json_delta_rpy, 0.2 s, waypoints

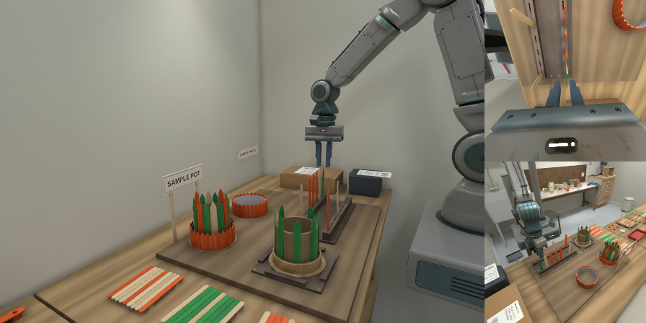R 454 -46 158, 0 0 -100, 99 16 0, 18. Camera 110 801 363, 61 -76 -21, -78 -62 -4

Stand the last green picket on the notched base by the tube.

{"arm": {"position": {"x": 4.5, "y": -11.1, "z": -33.1}, "rotation": {"roll": 0.0, "pitch": 0.0, "yaw": -2.3}}}
